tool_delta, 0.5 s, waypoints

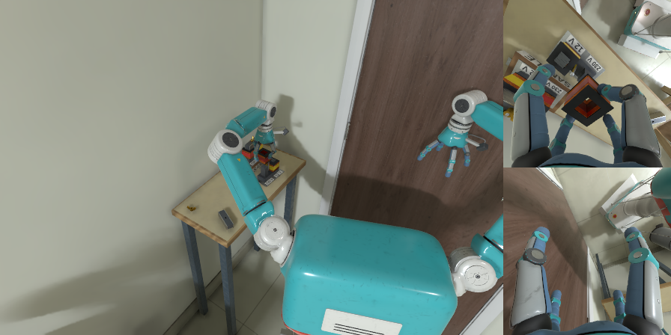R 643 679 876, 0 100 0, -97 0 22, 126, tips 0 -73 123, 72 0 123, 0 72 123, -72 0 123. L 51 840 1132, 0 100 0, 77 0 -64, 43, tips 0 28 123, 65 0 124, 0 -28 123, -45 0 123. Base. Camera 986, 0 63 78, 100 0 0

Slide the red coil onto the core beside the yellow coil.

R500500500500500500500 L505500516500500499486t500475488i510500497m500534481r501500500 B500500500
